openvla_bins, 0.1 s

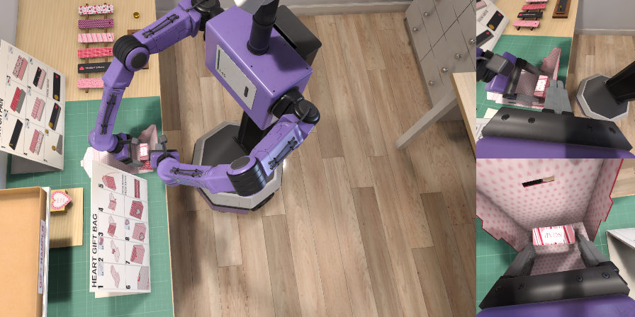R -389 -19 1697, 43 23 87, 18 93 -33, 82. L -291 -39 1594, -35 -40 85, 93 -4 37, 0. Base. Camera 1638, 9 -35 -93

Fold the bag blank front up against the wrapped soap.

120 126 125 128 129 131 222 128 128 128 128 128 128 0 128 128 128
